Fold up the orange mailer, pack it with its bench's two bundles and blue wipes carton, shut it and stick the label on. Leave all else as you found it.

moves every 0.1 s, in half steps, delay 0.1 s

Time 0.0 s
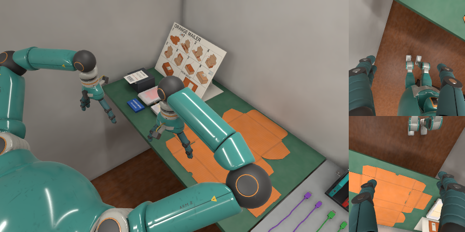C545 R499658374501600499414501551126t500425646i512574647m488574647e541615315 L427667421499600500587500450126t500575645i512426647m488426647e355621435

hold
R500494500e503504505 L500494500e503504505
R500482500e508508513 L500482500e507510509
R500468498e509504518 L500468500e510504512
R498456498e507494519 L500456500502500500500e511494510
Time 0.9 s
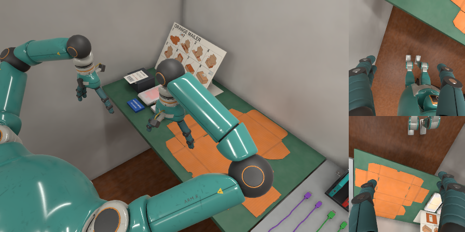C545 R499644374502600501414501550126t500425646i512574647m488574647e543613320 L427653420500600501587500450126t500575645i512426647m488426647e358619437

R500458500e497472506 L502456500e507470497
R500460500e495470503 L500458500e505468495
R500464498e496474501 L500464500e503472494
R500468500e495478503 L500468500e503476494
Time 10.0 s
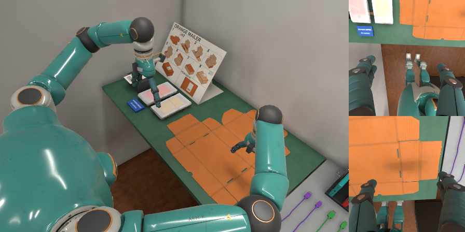C545 R569679373500600500560500420126t500425646i512574647m488574647e545626302 L477639419499600500560500420126t500575645i512426647m488426647e420609459

L567552511e524484488
L579560513e531482485
L579560515e539498484
L577558514e549522484
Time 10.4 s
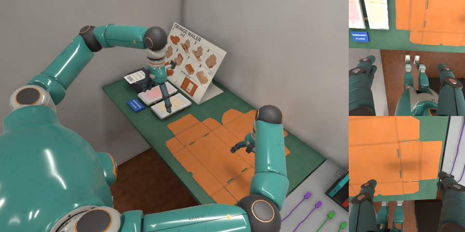C545 R569679373500600500560500420126t500425646i512574647m488574647e545626302 L488648421498600500560501420126t500575645i512426647m488426647e425606456

L579560515
L579562515
L579560515
L577560512
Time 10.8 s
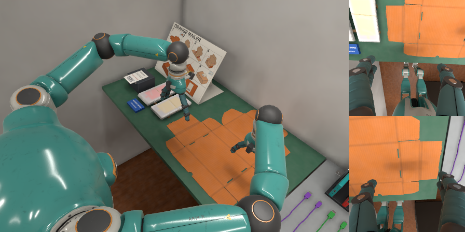C545 R569679373500600500560500420126t500425646i512574647m488574647e545626302 L503659424498600500560501420126t500575645i512426647m488426647e437612452

L577560512501500496500
L579562515
L573558514
L545536507
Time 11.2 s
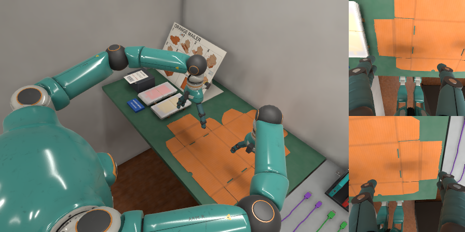C545 R569679373500600500560500420126t500425646i512574647m488574647e545626302 L520673427499600500560500420126t500575645i512426647m488426647e449619443

L516512503
hold
hold
R497538504 L500540502
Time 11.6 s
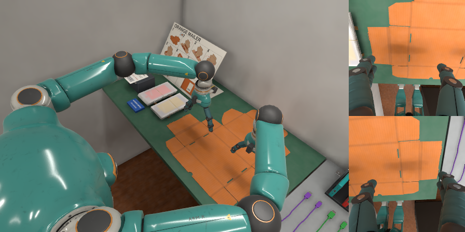C545 R569679373500600500560500420126t500425646i512574647m488574647e545626302 L528679428500600500560500420126t500575645i512426647m488426647e454622439

R497576506 L497578504
R497592506 L497594506
R497584508500500498500 L497588506
R495572505 L497578504500498500500
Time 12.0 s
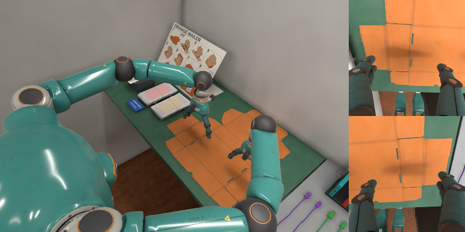C545 R568692374500600500560500420126t500425646i512574647m488574647e545632303 L527693429500600500560500420126t500575645i512426647m488426647e453629440

R495558503 L497564504
R498538502 L500542502
R500524500 L500526500
R500516498 L500516500
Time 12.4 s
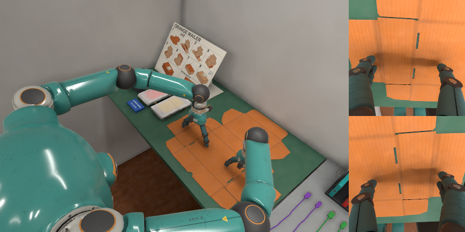C545 R567705375500600500560500420126t500425646i512574647m488574647e544638304 L526707430499600500561500420126t500575645i512426647m488426647e453636439

R500516500 L500514500
R500510500 L500510500
hold
hold
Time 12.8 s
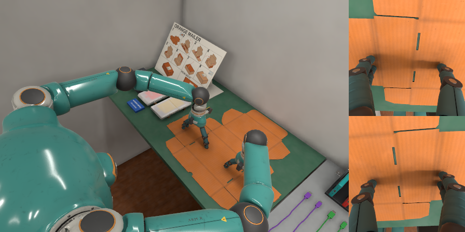C545 R567707375501600500560500420126t500425645i512574646m488574646e544640304 L526709430500600501561501420126t500575645i512425646m488425646e453637438

R500510500 L498510502
R496512497 L494512497
R479512480 L475512480
R456512460 L453512462i500502501m500502501
R445512449i500499501 L443512452
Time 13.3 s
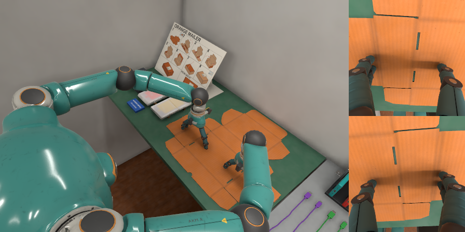C545 R567708374501600501560500420126t500425645i512575646m488575646e544640302 L526709429500600501561501420126t500575645i512425646m488425646e452637440

R444512446m500498501 L441512450
R444512446i500498501 L441512450
R445512449 L443512450i500503501m500504501
R445512449 L441512450t500498501m500504502
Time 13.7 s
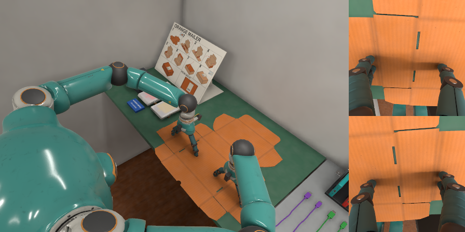C545 R554708363502600501560500420126t500424645i512575647m488575646e545639289 L513709418501600501560501420126t500576645i512425646m488424646e445637446

R444512446m500498501 L441512450
R442512446t500502501 L441512450i500504501
R447512451 L445512455i500504502m500505502
R467512468m500497501 L464512472
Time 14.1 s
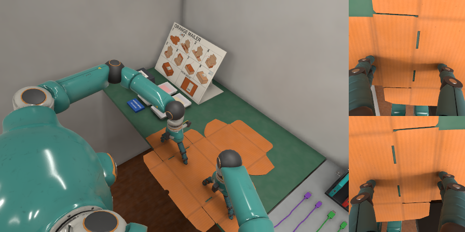C545 R542708353502600501560500420126t500423645i512575647m488575646e545637279 L501709407501600501560501420126t500576645i512425646m488424646e441637449

R486512486t500503501i500497500 L485512490t500497501i500504502m500506502
Rm500497501 L494514497
Rt500504502
R497510495 L494510497t500496502i500504502
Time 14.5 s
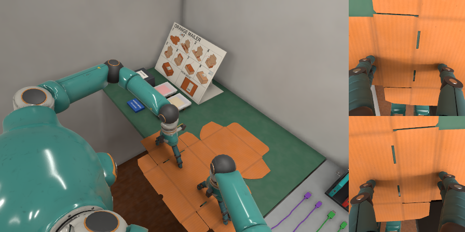C545 R538708349501600501560500420126t500423645i512574646m488575646e545637276 L497709404500600501560501420126t500576645i512425646m488425646e440637450

R497498495t500505502i500498501 L496502497m500506502
R495484495t500506502i500497502m500496502 L498492500i500505502
R496474497 L500484500t500496502
R494470501503506505500t500504500i500495500m500496500 L502476502498500498500i500502500m500502501
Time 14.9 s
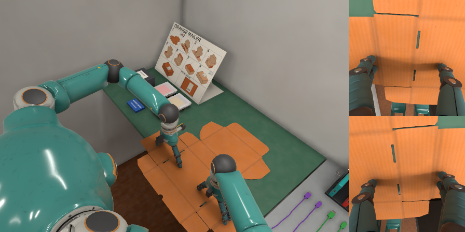C545 R538706349500600500560500420126t500427646i512573647m488573647e545636275 L497708404499600501560501420126t500575646i512427647m488428647e440637450

R482478501507518517500t500502499i500496499m500497499 L508472515495498493500t500500499i500499499m500498499e484478512
R468486499514530529500t500502499i500497499 L516470529492496489500t500499499i500499499m500499499
R462494498517536531500t500502499i500496499m500497499 L526468543485492479500t500497501i500501501m500502501
R462496498517536533500t500507500i500495500m500493500 L533466556480490472500t500499499i500501499m500501499
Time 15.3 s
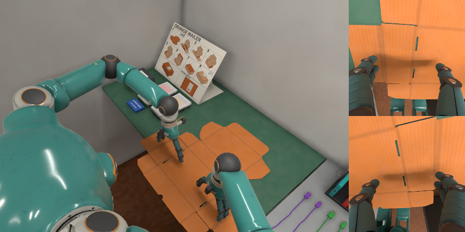C545 R535702349492600505552508415120t500431646i512568647m488568647e544634271 L499703406503600498561496421126t500572647i512429648m488429648e436633453

R462494500517536533500i500495500m500496500e487496455 L534464564479490468500t500497501i500502501m500502501
R460494500517536533500t500506500i500495500m500493500 L534466564479490468500t500490503i500507502m500507502
R460496498517534533500t500508499i500495500m500491499 L534466562481488469500t500498499i500502499m500502499
R462498498517534533500t500507499i500491500 L536466565481488469500t500500498
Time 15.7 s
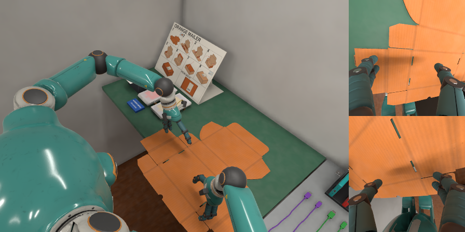C545 R524700349470592526517532407107t500438646i512561646m488562647e541634260 L507694420527595483563469429119t500568648i512432648m488432648e423633460

R462496498517536531500t500507500i500495500m500496500 L536464563479490468500t500502497i500499498m500499498
R460496498517534531500t500506500i500492500m500492500 L534466562479490468500t500498499i500502499m500502499
R466500499514530527500t500506500i500489500m500494500 L535474560479490468500t500496500i500504500m500504500
R474504498511524522500t500506500i500488500m500491500 L533482558478490470500t500496500i500504500m500504500
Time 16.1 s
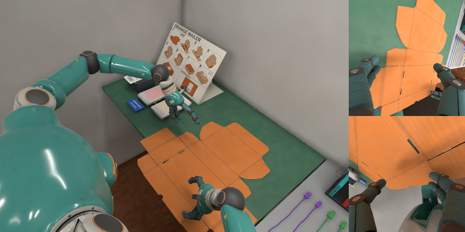C545 R516698349460580544487543411092t500446646i512555646m488554646e536634250 L515687432548584473559447440116t500567646i512434647m488434647e413636462

R484508499508514515500t500507500i500489500m500489500 L532494554477492470500t500497500i500504500m500504500
R490512500505508507500t500507500i500492500 L530506550475494470500t500498500i500504500m500504500
R494514499t500507500m500488500 L529516545472494471500t500498500i500504500m500504500
R498514500500500502500t500507500i500492500m500492500 L528522543472496471500t500494500i500504500m500504500
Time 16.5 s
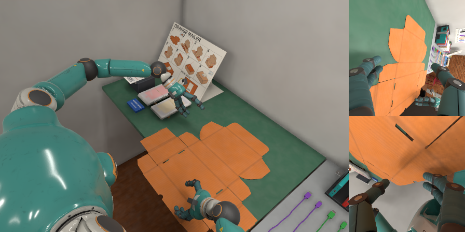C545 R511699350457570557467546418069t500455646i512540646m488541646e533635246 L524684445569562463547423457105t500562646i512439647m488440647e409645461

R500516500t500509500i500489500m500490500 L528526541475496470500t500492500i500504500m500505500
R500520500t500512500i500495500m500495500 L526530539474496472500t500494500i500508500m500505500
R500522500t500505500i500495500m500495500 L527532533474498473500t500494500i500504500m500505500
R500524500t500505500i500497500 L529534521478498476500t500500499i500504500m500505500
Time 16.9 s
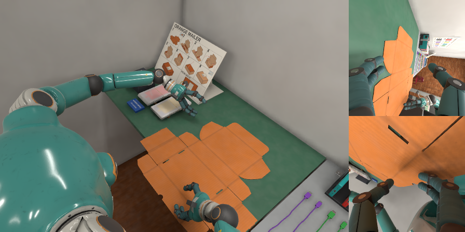C545 R510703350456570557467546418049t500465646i512531646m488531646e534637246 L530688454581537454529407477092t500554646i512445647m488445647e413661455

R500526500t500503499m500497500 L526536500488498486500t500500499i500504500m500504500
R500524500t500510498i500493499m500493499 L525534482497498495500t500499500
R500514500t500516495i500488497m500488497 L530520464i500500499m500501500
R500506500t500499501i500501501m500501501 L536508453t500493501i500505500m500506500
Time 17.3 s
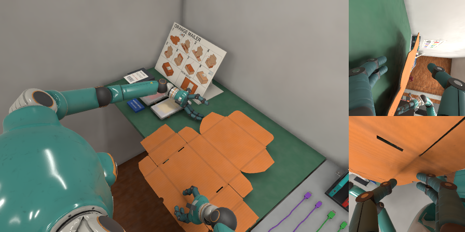C545 R510708350456570557467546418038t500472645i512527646m488527646e533640247 L536695455585522452519403487086t500553645i512450647m488450647e422669448

Ri500505502m500505501 L538500451t500498500i500501500m500501500
Ri500509503 L541500450t500495500i500505500m500504500
Ri500508502 L541502450t500501500i500499500m500498500
R500498500i500507501 L536502453t500499500i500503500m500503500
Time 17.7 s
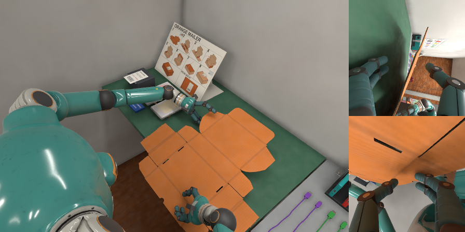C545 R511708350456570557467546418037t500472645i512525646m488527646e533640247 L544696444585523452519403487079t500549646i512453647m488453647e426671444

R500478500 L517502468500502498500t500501500i500501500m500501500
R505458507501502496500t500505500i500497500m500496500 L500504486502502498500t500495500i500506500m500505500
R522460538498508486500t500504499i500495499m500498500 L493506495505502497500t500498500i500503500m500503500
R540472567496514475500t500510497i500490497m500493498 L493506495505504497500t500492500i500508500m500499500
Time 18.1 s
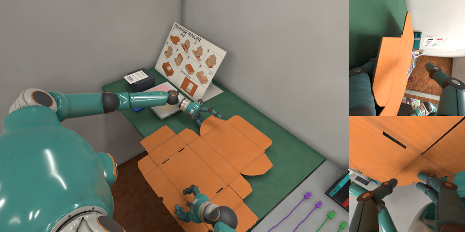C545 R511704350458570557467546418040t500472646i512530647m488527646e534637246 L548697437584522451518403486076t500548646i512455647m488455647e429672442

R547482583497516469500t500516495i500485496m500487497 L493508495502504498500t500490500i500505500m500499500
R551488585497518467500t500505501i500494501m500494501e531512574 L493508493502504498500t500489500i500501500
R545508574497518471500i500494502m500497502e523522573 L493506493505504497500t500499500i500502500m500502500
R535526560498514477500t500499503i500499502m500499502 L493506495505504497500t500496499i500507500m500507500
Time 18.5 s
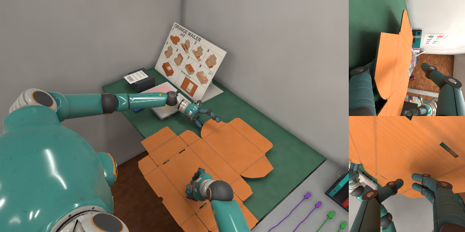C545 R522699367480579558468551420015t500485643i512517645m488517645e540638259 L547698435583522449515403483063t500537646i512460647m488455647e428673442

R519528531498508488500t500500501i500499500m500499500 Lt500488497i500514498m500513499
R507526509t500508497i500495498m500493498 L498504498t500479495i500518497m500518498
R502520498t500515494i500490496m500488496 Lm500514498
R500522498t500516493i500489496m500487495 Lt500483495i500519496m500518496
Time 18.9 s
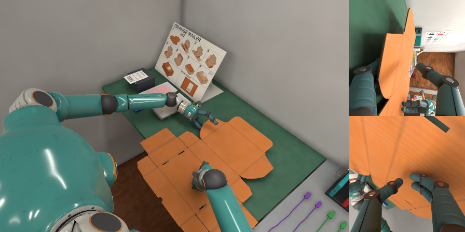C545 R527704375492581558468553421013t500484645i512513645m488516646e542644268 L546699435583522448514403481040t500525643i512470645m488467646e428674441

R500518500t500510496i500494499m500491497 Lt500512504i500495502m500499501
Rt500490505i500512506m500507503 Li500489503m500494502
R500508498500500500500i500514507 Li500485504m500491503
Ri500516507 Li500495501
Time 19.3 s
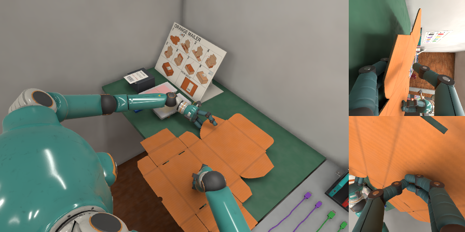C545 R527707375493581558468553421000t500494642i512504642m488506644e541645268 L546699435583522448514403481036t500525644i512474646m488471646e428674441

Ri500517506
Ri500518506 L500498498i500502499m500503500
Ri500519506m500502501 L498490489507508493500i500502499m500504499
Ri500521506 L492476476517518484500m500505499
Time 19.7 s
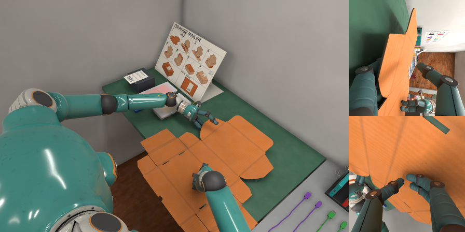C545 R527706375493581558469554422007t500485646i512507644m488513646e541645268 L546699434583522448513403481047t500531646i512468647m488465648e427674441

Ri500522506 L484464471528528478500m500505499
R497510495i500523507 L476460476537536472500t500501500
Ri500524506 L468468475540542466500
Ri500524506 L460484471540542466500t500502500i500500499m500504499
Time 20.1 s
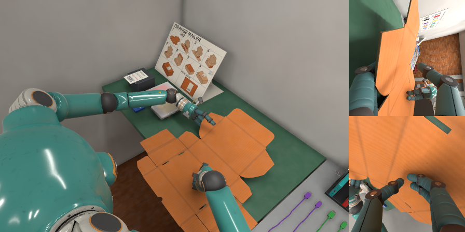C545 R527706375494581558469554422009t500485646i512509645m488514647e541645268 L542692429575520437492408461047t500531646i512469646m488466647e428672442

Ri500525506m500499500 L455496464541540470500i500500499m500504499
Ri500525506 L451506462544540477500i500501500m500504499
Ri500525506 L448522457547538487500
Ri500525506 L448536455549532496500
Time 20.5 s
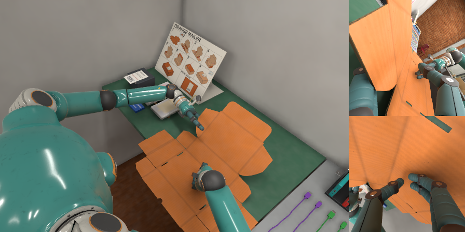C545 R527705375494581558469554422010t500485646i512511645m488514647e542645268 L532691422558527423457430443049t500533646i512467646m488468647e427670444

Ri500526506 L454534458549520488500
L461516465548510469500i500504500
Ri500526506 L464506470544504454500i500505500
Ri500527506 L468504473543502448500i500506500
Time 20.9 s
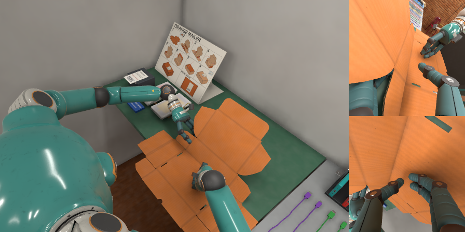C545 R527705375493581558469554422010t500485646i512512646m488514647e542645268 L521698414551549429440461430049t500533646i512465647m488469646e417670449

L470506475541500448500i500507500m500499500e420524503
L471510477539500448500i500508499e424526496
Ri500527506 L473516477539500446500i500509499m500498500
L475518480539498448500i500510498
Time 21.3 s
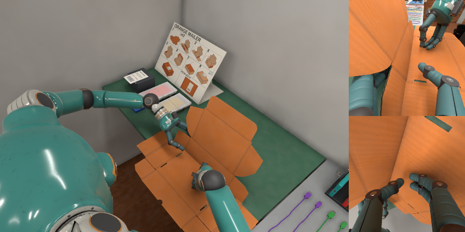C545 R527705375494581558469554422011t500485646i512513646m488514647e542645268 L515698409567546442433504426049t500533646i512464647m488470646e400675450

L489510492516498478500i500511498
L511496508482500521500i500511498
Ri500527505 L527486521464500545500i500510498
L531486523459500552500
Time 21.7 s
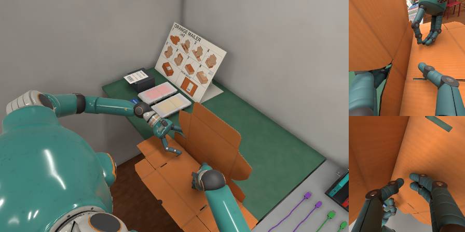C545 R527705375494581559469554422011t500485646i512514647m488514647e542645268 L513700407575540447436527428048t500533646i512468647m488468646e395678448

L531488523459500552500i500506499
L532492525459500552500i500504500
L530496529461500552500i500502500
Ri500527505 L525500536463498551500i500501500
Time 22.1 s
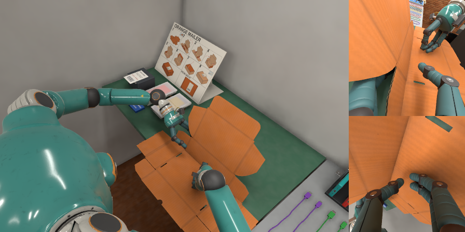C545 R527705375494581558469554422011t500485646i512514647m488514647e542645268 L519698412557548433435477428045t500533646i512473646m488468646e411671450

L499500555474496536500i500499500
L468500574491496517500i500498500
L448496585499494508500i500497500
L440492582499492506500i500497500
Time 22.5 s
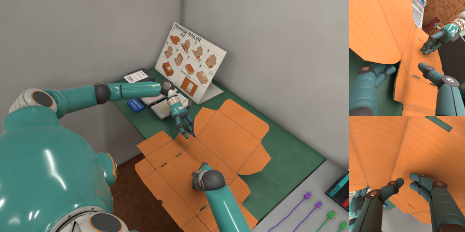C545 R527705375494581559469554422011t500485646i512514647m488514647e542645268 L518698423545549425446448434046t500533646i512472646m488468646e419666451

L433476554490490511500i500497500
L425458514475488516500
L420446491467486519500
L420440481464484521500
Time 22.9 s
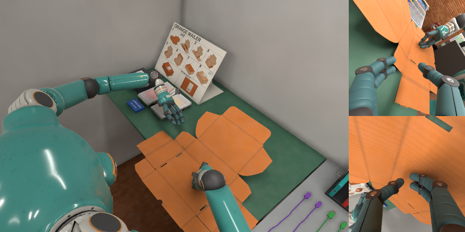C545 R527705375494581559469554422011t500485646i512514647m488514647e542645268 L503692435547546425457437435047t500533646i512469646m488468646e404663456

Ri500528505 L422446471462484522500
L419456463460484522500
L421478451460482522500e394486489
L425498437460480522500
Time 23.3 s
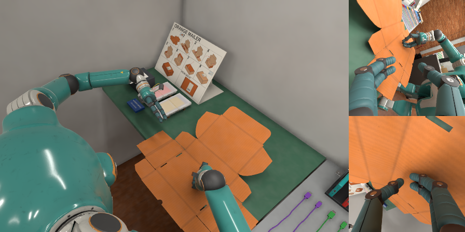C545 R527705375494581559469554422011t500485646i512514647m488514647e542645268 L484680429551532420477416451048t500533646i512469646m488468646e382661458

L431516428464478521500
L437530425467480519500
L441540426469480517500
L445548426471482518500
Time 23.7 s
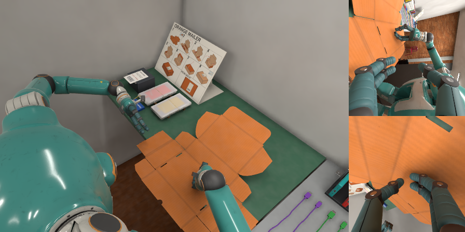C545 R527705375494581559469554422012t500485646i512514647m488514647e542645268 L468681414560520422498403474048t500533646i512469646m488468646e360659452

L464566446480488513500
L488586472491494507500e491546470
L500568490e505538483
L503530496500500500500e505516493
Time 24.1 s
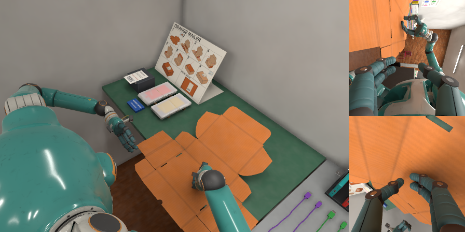C545 R527705375494581559469554422012t500485646i512514647m488514647e542645268 L460696402566514427509401490048t500533646i512469646m488468646e350666443

L502508500e502500500
hold
hold
L501522482500496500500
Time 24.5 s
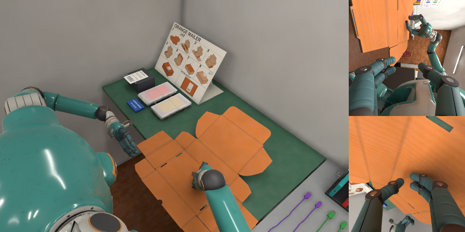C545 R527705375494581559469554422012t500485646i512514647m488514647e542645268 L460700401566514427509401490048t500533646i512469646m488468646e351668442

R501522494i500527505 L499554457500490500500
L516552438
L546524426500496500500
L565504425
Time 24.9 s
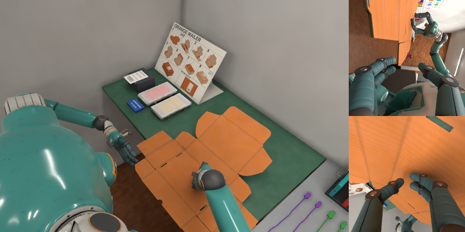C545 R527705375494581559469554422012t500485646i512514647m488514647e542645268 L461708393570514429509401490048t500533646i512469646m488468646e350674437

Ri500526505 L567498426500498502500
L552486452485500520500
L532470493465500543500
L522464516454498557500
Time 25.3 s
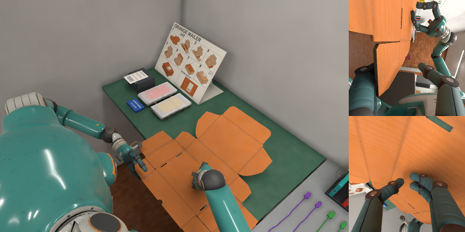C545 R527705375494581559469554422012t500485646i512514647m488514647e542645268 L474707378569514429515401495048t500533646i512469646m488468646e364680440

L523466520454492561500e552428565
L525470520457488564500i500501500m500505500
Ri500526505 L527476521463484565500i500502500
Ri500528505 L531482521469482566500m500510500e567406549
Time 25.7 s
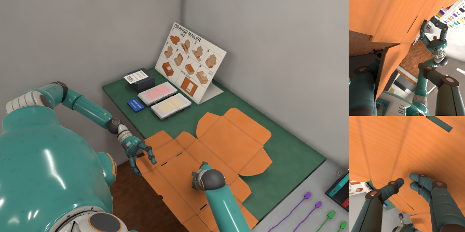C545 R527704375494581559469554422011t500485646i512513646m488514647e542645268 L478700381565521427556422528052t500533646i512466647m488461647e376666454

L533486522475482569500i500503500m500512499e574402542
L533490522479484569500m500514499e580400533
Ri500530506 L533494524483486570500m500515498e582404521
L535498524484490572500m500514498e584420509
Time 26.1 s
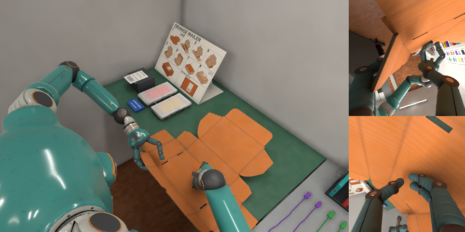C545 R527705376494581559469554422010t500485646i512511646m488514647e542645268 L484698385559539429581466548051t500533646i512468647m488462647e391645463

Ri500531506 L539504522482492574500m500513498e585446500
Ri500531505 L539504506493492558500t500503500i500497500m500509498
L536496477517492523500m500507499
Ri500531505 L532494463530492505500t500508500i500492500m500500499e595396475
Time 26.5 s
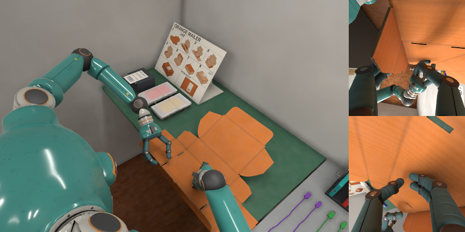C545 R527705376494581559469554422011t500485646i512512646m488514647e542645268 L490699389539557428583512555048t500533646i512468647m488468646e409631463

R497520491i500531505 L527494468529494507500i500493500m500498500e604380456
L524496476528494513500m500496500e615360427
Ri500532505 L526498480530494517500t500504500i500495500m500496500e610368406
L534500477530496527500t500506500i500493500m500493500
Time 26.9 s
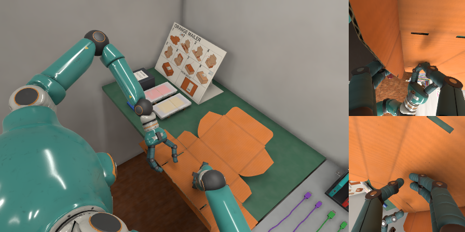C545 R527705376494581559469555422011t500485646i512513646m488514647e542645268 L496698382539573444579505561062t500541646i512461647m488463646e431606454

Ri500532505 L543508474525498536500m500494500
L545512473518500539500t500508500i500492500m500492500
Ri500533505 L539516474508502538500m500496500
L528522478501504529500t500506500i500494500m500496500
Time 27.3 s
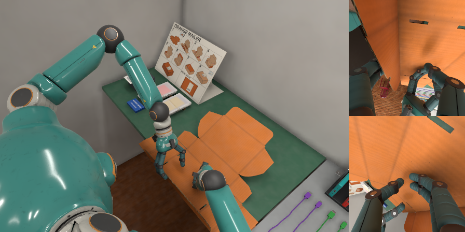C545 R527705376494581559470555422011t500485646i512513646m488514647e542645268 L503699378520589460576512564078t500547646i512453647m488450646e448599439

L516528486499504518500t500503500i500496500
L507528493498502510500
Ri500534505 L502526498497500504500m500502501
L500526500m500503501
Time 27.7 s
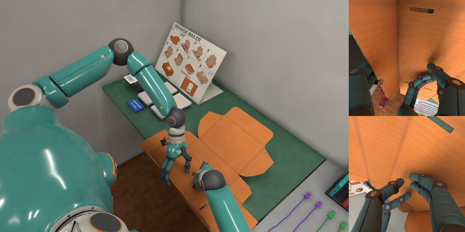C545 R527705376494581559470555422011t500485646i512513646m488514647e542645268 L506704374505591459574524562091t500552646i512445646m488445646e454608436

L500526502i500504501m500504501
Lt500499500i500503501m500503501
L498524500t500496501i500506501m500506501
L498522500497502506500
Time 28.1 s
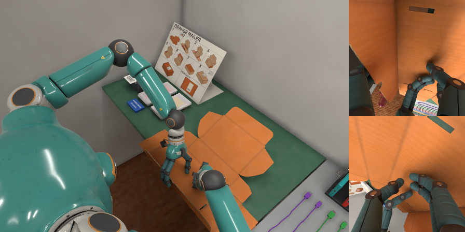C545 R527705376494581559470555422011t500485646i512513646m488514647e542645268 L506705374507591460574522563089t500550645i512445646m488444646e454608436

Ri500535505 Lt500497501
hold
hold
L496518497492502513500
